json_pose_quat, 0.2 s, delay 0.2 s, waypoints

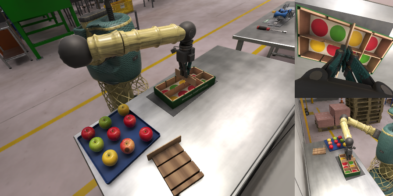R 666 -104 114, 0 0 -100, 36 93 0, 2. Camera 966 -766 599, -51 54 -67, 80 58 -14
{"arm": {"position": [0.666, -0.104, 0.114], "rotation": [0.000, 0.183, 0.983, 0.001], "gripper": 0.002}}

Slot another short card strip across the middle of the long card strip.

{"arm": {"position": [0.663, -0.105, 0.099], "gripper": 0.000}}
